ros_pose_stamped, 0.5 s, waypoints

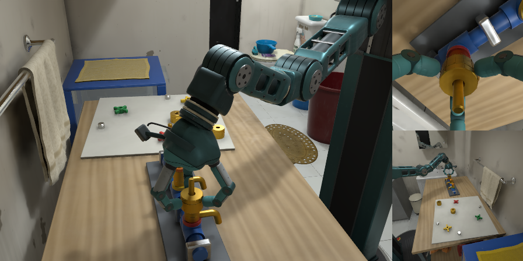R 710 172 102, 0 0 -100, -100 -10 0, 42, tips 0 -30 136, 25 14 136, -25 15 136. Base. Camera 968 602 504, -47 -75 -46, -85 53 0
pose: {position: {x: 0.7102, y: 0.1716, z: 0.1016}, orientation: {x: -0.740, y: 0.672, z: -0.002, w: 0.001}}
gripper: {position: 0.0416}
thumb: {thumb_x: 0.0000, thumb_y: -0.0296, thumb_z: 0.1363}
index: {index_x: 0.0246, index_y: 0.0142, index_z: 0.1362}
middle: {middle_x: -0.0254, middle_y: 0.0146, middle_z: 0.1364}
base: {forward: 0.0000, left: 0.0000, turn_left: 0.000}

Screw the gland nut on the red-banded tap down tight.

pose: {position: {x: 0.7098, y: 0.1710, z: 0.1015}, orientation: {x: -0.740, y: 0.673, z: -0.002, w: 0.001}}
gripper: {position: 0.0192}
thumb: {thumb_x: 0.0000, thumb_y: -0.0181, thumb_z: 0.1311}
index: {index_x: 0.0099, index_y: 0.0054, index_z: 0.1277}
middle: {middle_x: -0.0098, middle_y: 0.0054, middle_z: 0.1279}
base: {forward: 0.0001, left: 0.0000, turn_left: 0.000}
